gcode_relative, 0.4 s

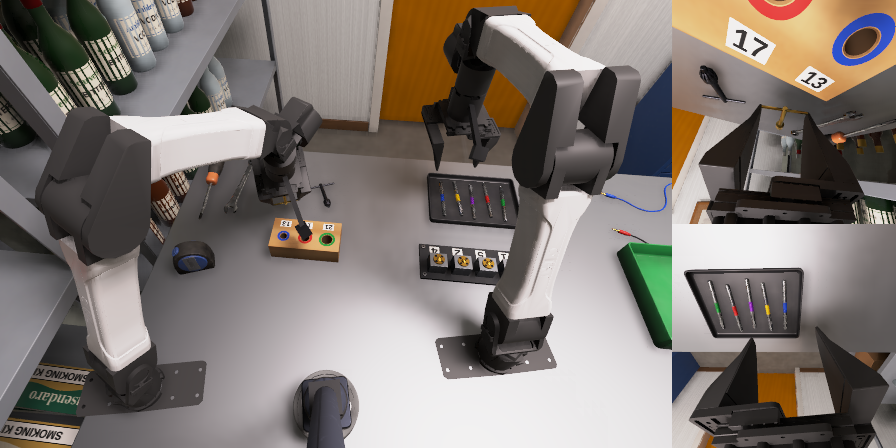R 399 -297 127, 3 -3 -100, 1 100 -3, 75. L 407 57 44, 48 9 -87, -16 99 1, 54. Camera -88 -7 635, 58 -5 -81, -9 -100 0

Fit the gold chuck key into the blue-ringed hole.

T2 G91 G1 X-0.5 Y-4.8 Z10.7 A3.0 B0.7 C-3.9 S43.7
